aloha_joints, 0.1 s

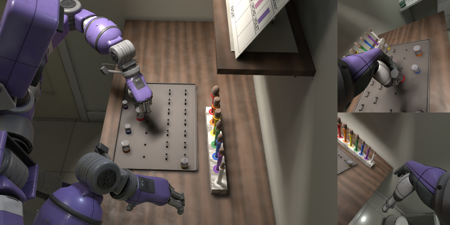R joints 130 83 -70 128 -97 87 -134, 430 -300 262, 0 0 -100, 100 -1 0, 96, tips 15 -12 123, 21 106 124, 4 106 125, -13 107 122. L joints 109 71 -87 127 87 -50 -6, 421 159 82, -1 0 -100, -49 87 0, 23, tips 15 -26 124, 23 -64 125, 7 -63 126, -10 -40 60. Torso joints 395. Base. Camera 422 -679 1055, 8 64 -77, 99 -14 -1
[1.907, 1.244, -1.519, 2.220, 1.524, -0.877, -0.100, 0.24, 0.015, -0.026, 0.124, 0.023, -0.064, 0.125, 0.007, -0.063, 0.126, -0.010, -0.040, 0.060, 2.263, 1.442, -1.227, 2.241, -1.689, 1.525, -2.347, 1.00, 0.015, -0.012, 0.123, 0.021, 0.106, 0.124, 0.004, 0.106, 0.125, -0.013, 0.107, 0.122, 0.395, 0.000, 0.000, 0.000]

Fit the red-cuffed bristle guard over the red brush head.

[1.957, 1.152, -1.469, 2.099, 1.551, -0.946, -0.038, 0.08, 0.016, -0.035, 0.122, 0.023, -0.059, 0.124, 0.006, -0.059, 0.124, -0.010, -0.041, 0.058, 2.263, 1.442, -1.227, 2.241, -1.688, 1.524, -2.347, 1.00, 0.015, -0.012, 0.123, 0.021, 0.106, 0.124, 0.004, 0.106, 0.125, -0.013, 0.107, 0.122, 0.395, 0.000, 0.000, 0.000]
